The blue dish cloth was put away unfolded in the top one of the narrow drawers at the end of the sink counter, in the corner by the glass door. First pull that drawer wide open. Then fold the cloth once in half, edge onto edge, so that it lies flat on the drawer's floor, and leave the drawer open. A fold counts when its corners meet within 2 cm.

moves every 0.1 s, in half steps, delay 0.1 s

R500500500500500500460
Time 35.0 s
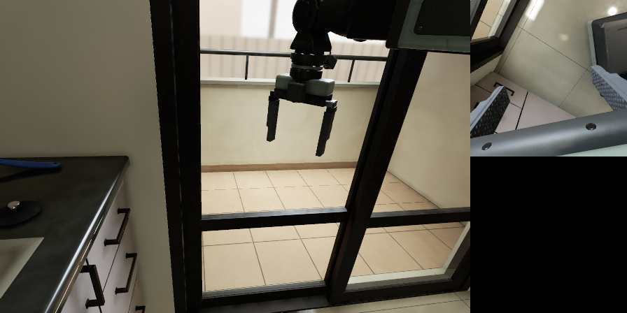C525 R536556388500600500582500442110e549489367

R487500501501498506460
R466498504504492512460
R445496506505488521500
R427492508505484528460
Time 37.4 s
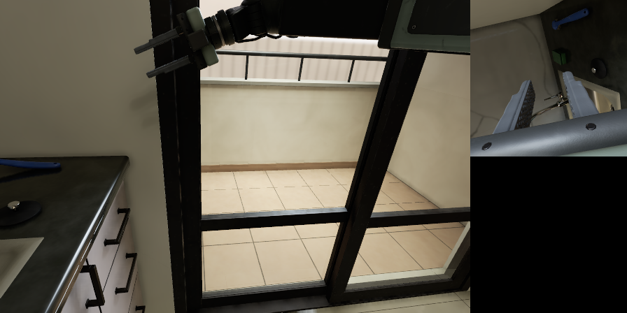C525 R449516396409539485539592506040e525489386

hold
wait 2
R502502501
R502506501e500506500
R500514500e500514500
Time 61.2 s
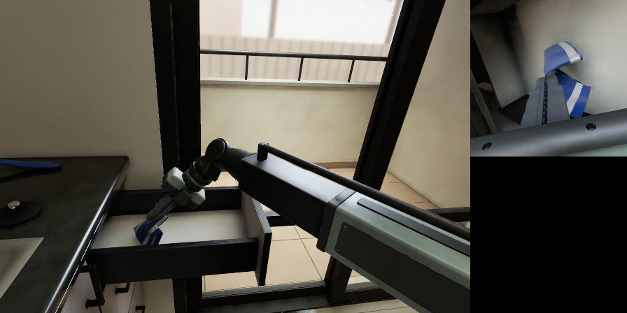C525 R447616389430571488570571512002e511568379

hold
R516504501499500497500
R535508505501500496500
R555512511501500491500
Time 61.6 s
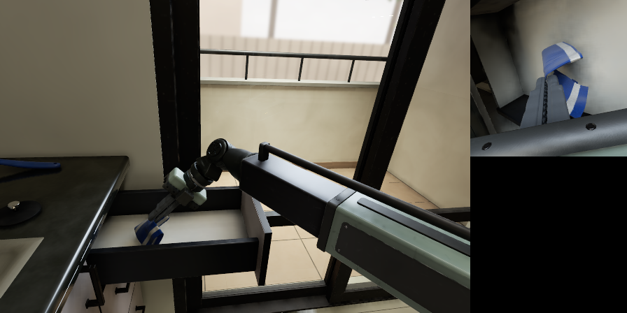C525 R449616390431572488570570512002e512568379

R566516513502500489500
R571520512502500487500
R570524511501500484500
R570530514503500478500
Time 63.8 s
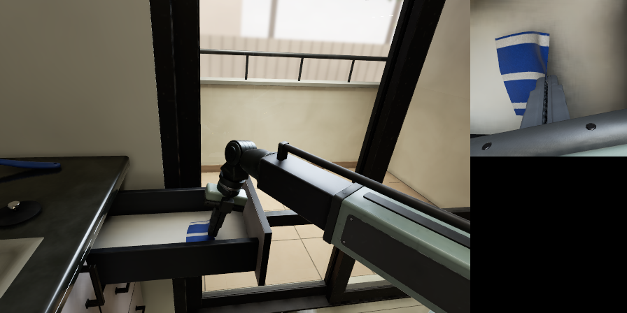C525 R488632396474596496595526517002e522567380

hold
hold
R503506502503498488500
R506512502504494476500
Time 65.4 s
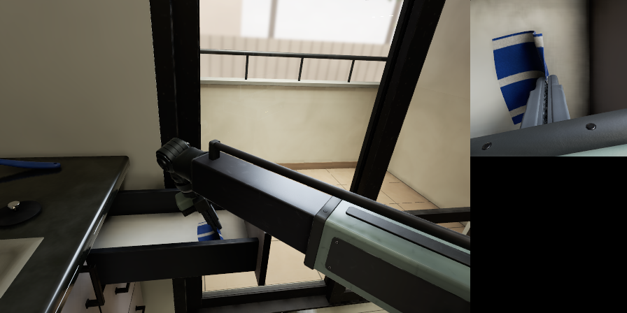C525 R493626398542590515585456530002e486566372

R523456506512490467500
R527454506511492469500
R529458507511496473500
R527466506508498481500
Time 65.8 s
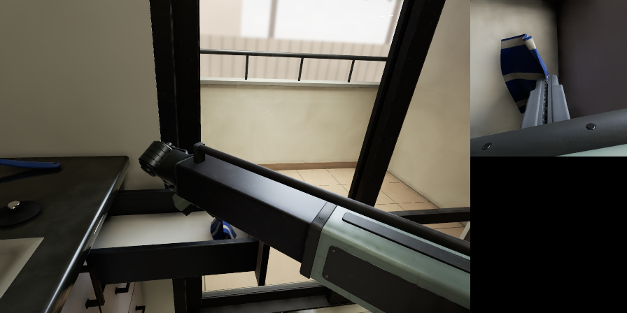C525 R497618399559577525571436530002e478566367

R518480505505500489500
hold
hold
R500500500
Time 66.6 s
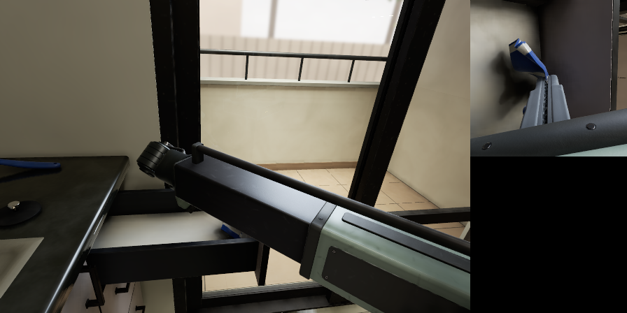C525 R500614399564572527566431528002e478566366

hold
hold
R483504496499500502500
R464508492498500503500
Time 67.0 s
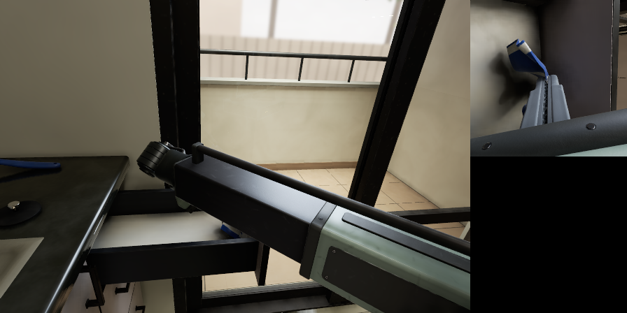C525 R500614399564572527567431528002e478566366

R443512491497500505500
R435518489496500509500
R429522488494500513500
R427526487493500517500
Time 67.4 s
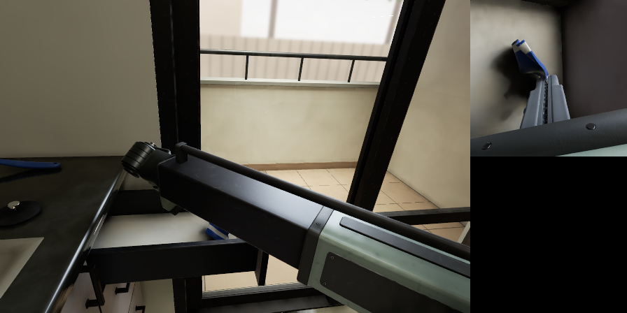C525 R488617397560576525570435530002e470566366

R426530488491500520500
R430534489490500525500
R437534489489500527500
R442534490488500528500
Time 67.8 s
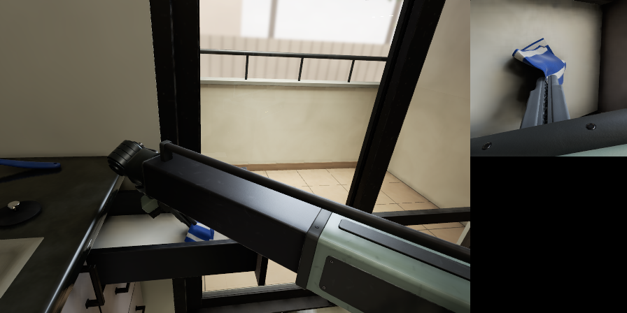C525 R473623395548585520578448533002e462566367

R448532491487500530500
R455528491488500528500
R464520492490500525500
R471516493491500520500
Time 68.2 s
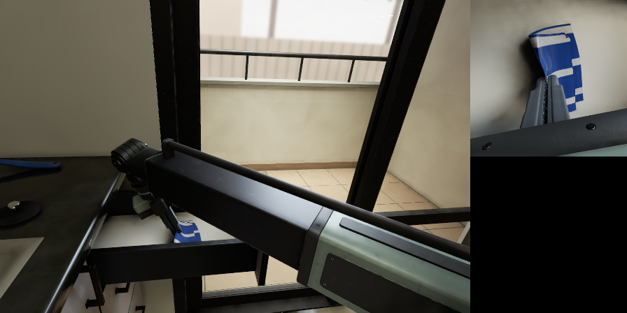C525 R463629393531594513587466537002e463566370

R479510495494500515500
R485506497495500511500
hold
hold
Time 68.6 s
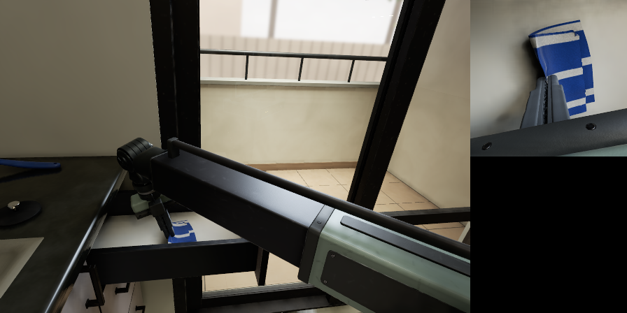C525 R459631392522597509590477538002e465566372

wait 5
R502500501501500503540
R502500501501500503540
R500498500500500500540
R500498500500500500540
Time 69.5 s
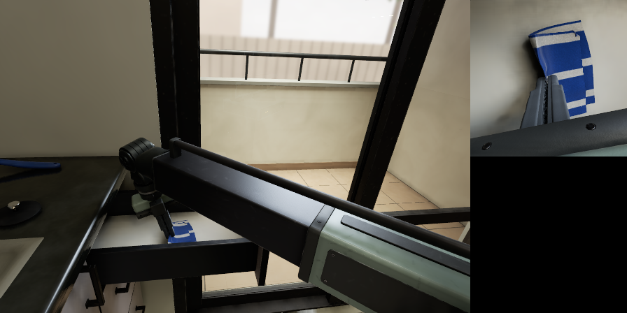C525 R459631392521597509590478538002e466566372

R500500500500500500540
R501500498500500500521
hold
hold
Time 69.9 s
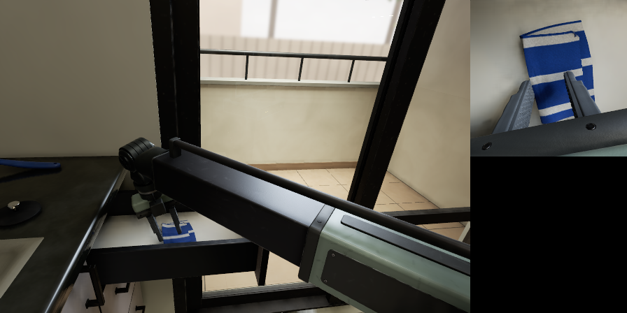C525 R459631392521597509590477538042e466566372

hold
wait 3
R500494500
R500482500e501482503
R500464500e499466502
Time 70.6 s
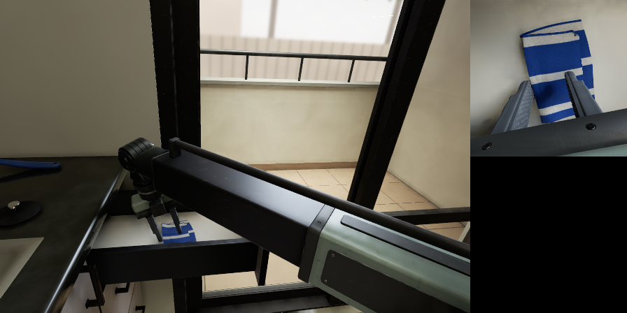C525 R459631392521597509590477538044e466566372

R500450500e497456501
R500444500e496452499
R500446500e497454501
R500454500e503454502
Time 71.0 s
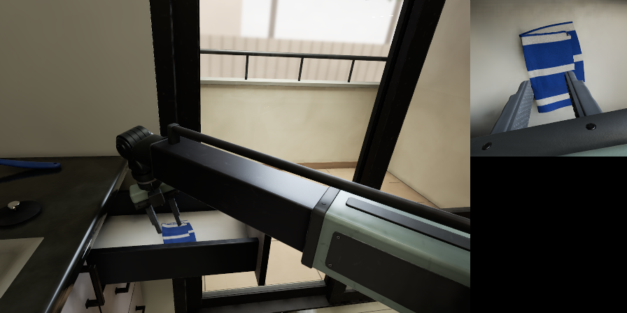C525 R459623392521597509590477538044e465557371

R500470500e503468502
hold
hold
R502500501
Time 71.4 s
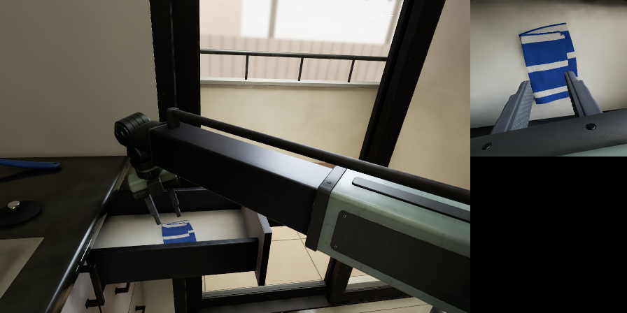C525 R459616392521597509590477538044e466551372

hold
hold
R511502495498492503482
R521504490496484507500
R535504485493478510500
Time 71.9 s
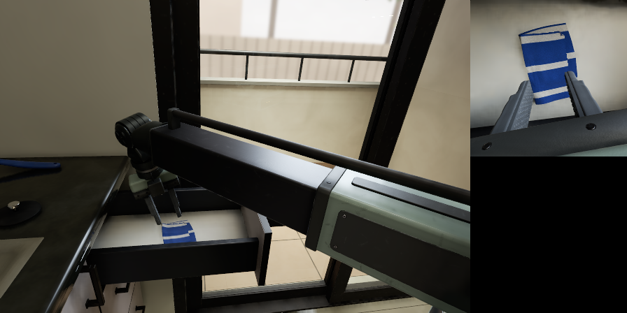C525 R460617392520598509589478540044e467551371

R541506479492472512500
R545506477491470513500
R545504477491470513500
R545502480489470512500
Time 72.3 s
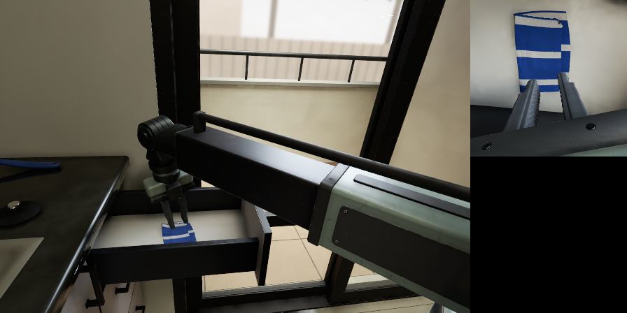C525 R468618388510599506582488557026e481551368

R543500479490472510500
R534500482492476509500
R526500486496482507500
R513500495498490503500
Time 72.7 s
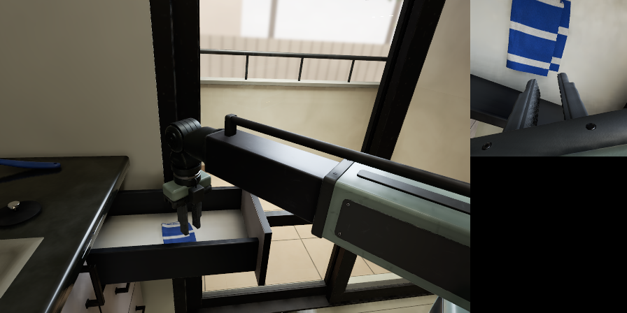C525 R476618384502600501569498572026e494551367

hold
hold
R500500500
R500502500
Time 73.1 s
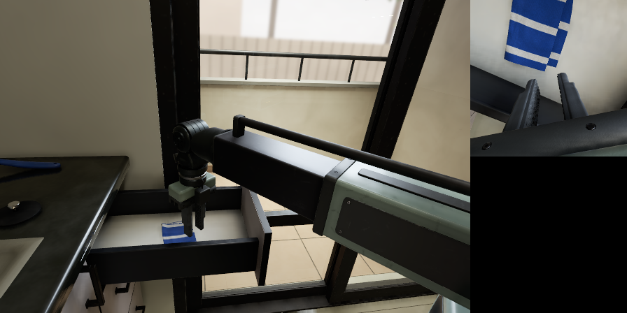C525 R478618383500600500566500575026e497551367

R500510500e502510501
R500526500e502526501
R500542500e503540499
R500554500e501546498
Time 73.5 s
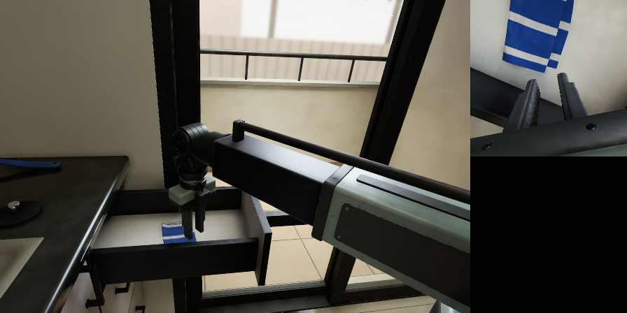C525 R478621383500600500566500575026e497553367

R500556500e501548498
R500552500e503546499
R500540500e502540501
R500520500
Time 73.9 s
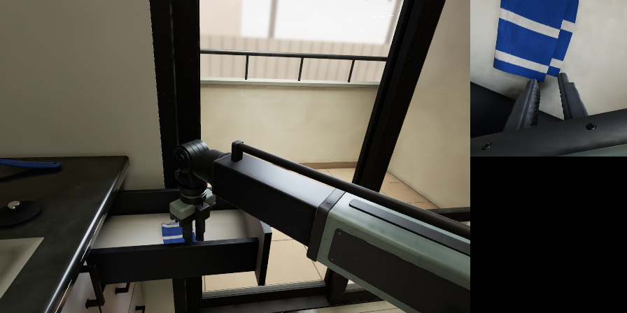C525 R478632383500600500566500575026e497563367

hold
hold
hold
hold
R497500498
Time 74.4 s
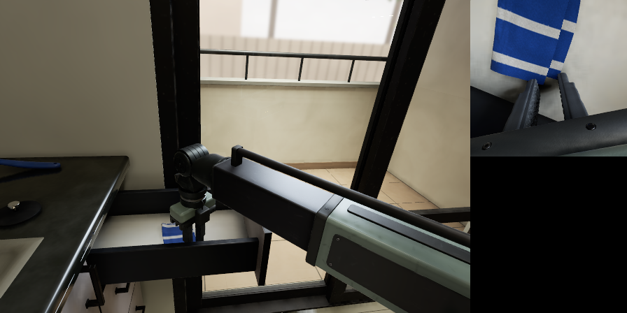C525 R478633383500600500566500575026e497566367

R495500497
R495500497
hold
hold
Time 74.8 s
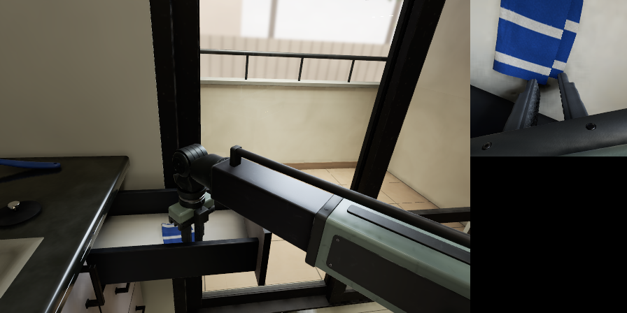C525 R477633382500600500566500575026e496566366

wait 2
R500502500
R500506500
R500508500
R500508500
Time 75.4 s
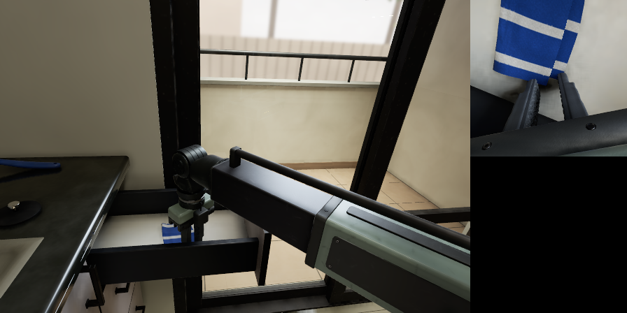C525 R477634382500600500566500575026e496566366

R500508500
R500508500
R500506500
R500500500
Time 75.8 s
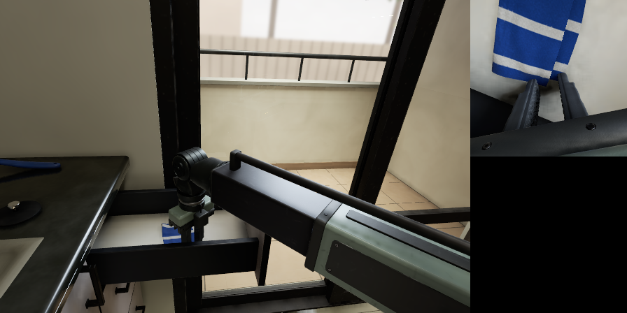C525 R477635382500600500566500575026e496568366

hold
hold
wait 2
R500500500500500500495
hold
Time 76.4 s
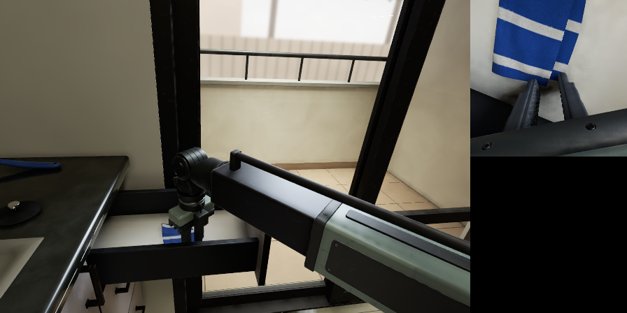C525 R477635382500600500566500575026e496568366

hold
hold
R500500500498500499496
hold
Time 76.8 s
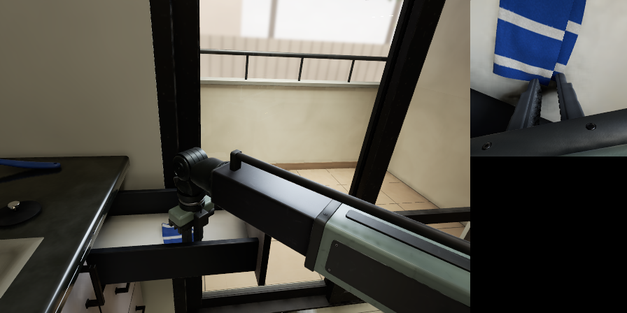C525 R477635382500600501566500575018e496568366

hold
hold
hold
hold
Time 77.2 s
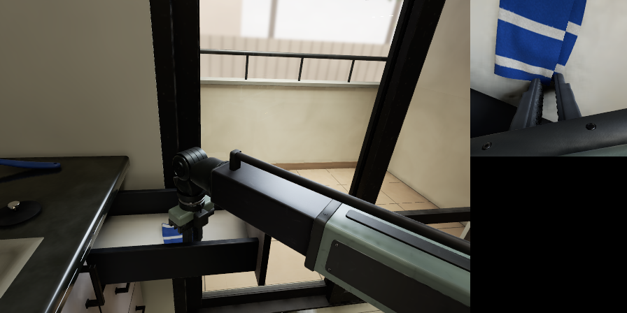C525 R477635382500600500566500575018e496568366

hold
R500498500
R500490500e500490500
R500476500e500478500
R500470500e500470500
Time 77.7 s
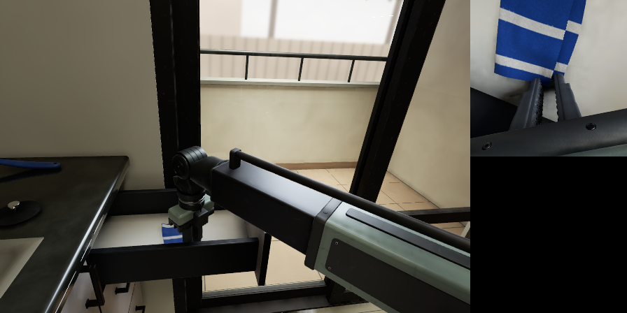C525 R477634382500600500566500575017e496567366

R500476500e500476500
hold
hold
hold
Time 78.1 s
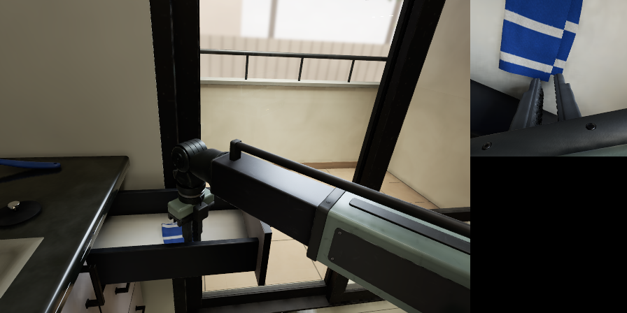C525 R477630382500600500566500575017e496563366

R493500522500494500500
R482500544500486500500
R472500566500480500500
R468500580502478501500
R466500586502476501500
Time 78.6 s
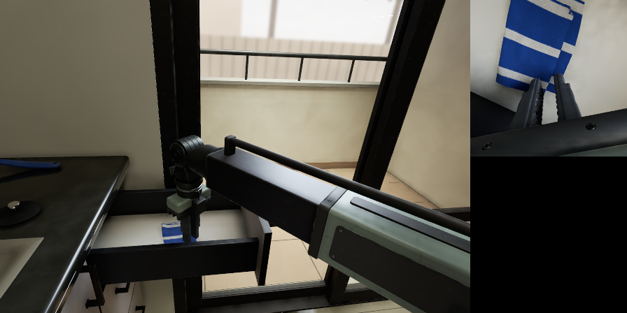C525 R474630390500600500559500581017e492563374

R465500583500476500500
R471500567500480500500
R481500550502484501500
R489500527
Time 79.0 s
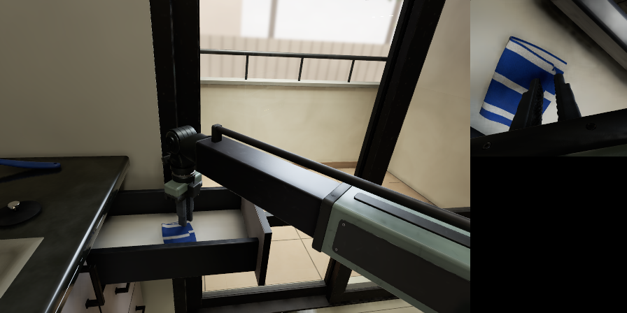C525 R467630407501600499546500589017e485563389

hold
hold
hold
hold
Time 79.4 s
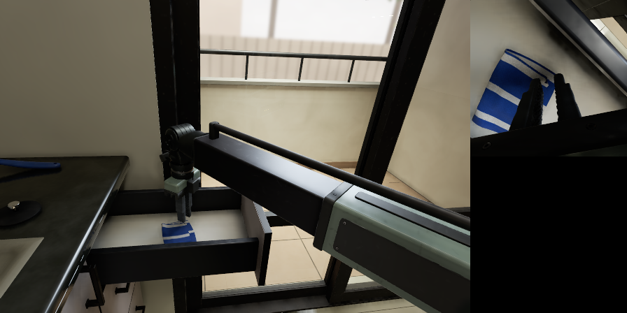C525 R466630410500600500542500591017e484563392

hold
R500504500
R500506500
R500508500
R500508500
